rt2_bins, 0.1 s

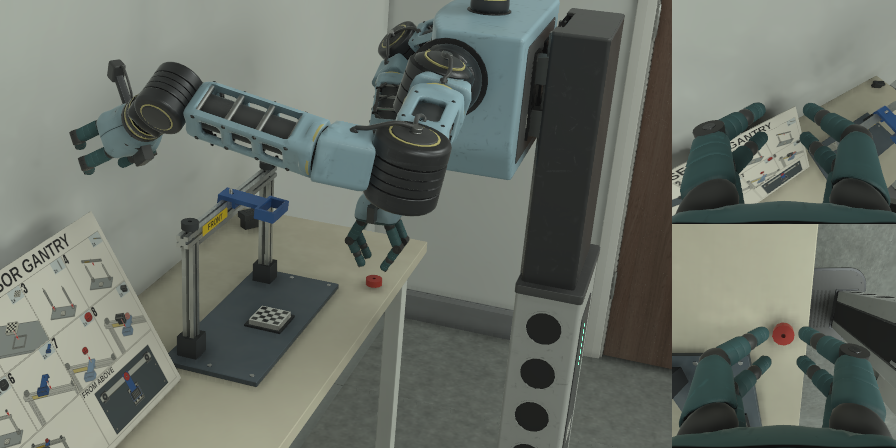R 238 -91 58, 0 0 -100, -100 0 0, 30, tips 19 -23 131, 19 23 131, -19 22 131, -19 -23 131. L 484 441 401, 70 -42 -57, -51 -86 0, 38, tips 18 27 131, 19 -27 131, -19 -27 131, -19 27 131. Base. Camera -283 1666 924, 30 -87 -40, -94 -34 4

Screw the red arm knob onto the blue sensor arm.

0 128 129 120 129 128 127 187 128 128 128 128 128 128 128 128 128 128 128 128 128 128 128 128 128 128 168 128 128 128 128 128 128 128 128 128 128 128 128 128 128 128
